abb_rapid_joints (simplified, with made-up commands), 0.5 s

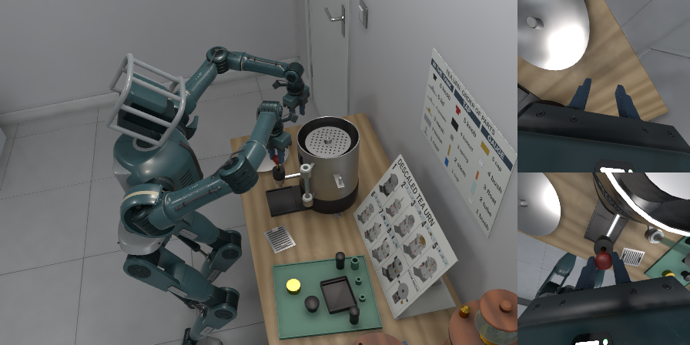R joints 116 0 -100 81 -63 85 27, 414 80 231, 1 0 -100, 77 -63 1, 28. L joints 108 63 -113 85 98 -83 -21, 490 417 132, 1 0 -100, 65 76 1, 44. Torso joints 333. Base. Camera 518 -1146 1432, -10 69 -71, 99 2 -11
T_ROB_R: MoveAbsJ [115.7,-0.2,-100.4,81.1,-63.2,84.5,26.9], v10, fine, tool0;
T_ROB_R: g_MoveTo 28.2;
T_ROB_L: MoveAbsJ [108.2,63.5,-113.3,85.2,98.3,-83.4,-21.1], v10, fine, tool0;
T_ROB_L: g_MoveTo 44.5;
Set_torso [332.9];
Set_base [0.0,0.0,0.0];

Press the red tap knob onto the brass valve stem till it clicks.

T_ROB_R: MoveAbsJ [114.6,-0.2,-101.3,82.0,-64.3,83.2,27.4], v30, fine, tool0;
T_ROB_R: g_MoveTo 15.2;
Set_base [-0.2,0.1,0.0];
